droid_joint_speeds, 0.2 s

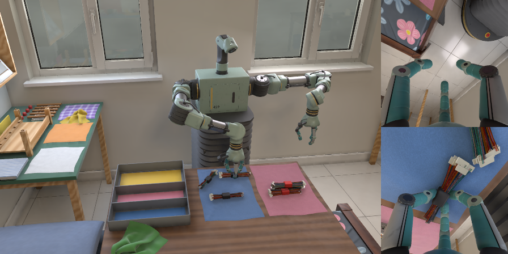R joints 97 12 -113 108 -112 79 79, 417 -6 17, 0 0 -100, -99 13 0, 24, tips 0 -25 147, 14 9 148, -15 9 148. L joints 71 96 -72 136 -123 106 -114, 270 431 90, 0 0 -100, -50 -87 0, 55, tips 0 35 147, 31 -18 146, -31 -18 147. Torso joints 241. Base. Camera 1696 -364 973, -88 10 -47, 12 99 -2

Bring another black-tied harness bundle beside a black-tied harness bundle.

[0.00, 0.00, 0.00, 0.00, 0.00, 0.00, 0.00, 0.96, 0.000, -0.005, 0.004, -0.017, -0.005, -0.003, 0.021, -0.010, -0.002, 0.00, 0.00, 0.00, 0.00, 0.00, 0.00, 0.00, 0.61, 0.000, 0.000, 0.000, 0.000, 0.000, 0.000, 0.000, 0.000, 0.000, 0.000, 0.000, 0.000, 0.00]
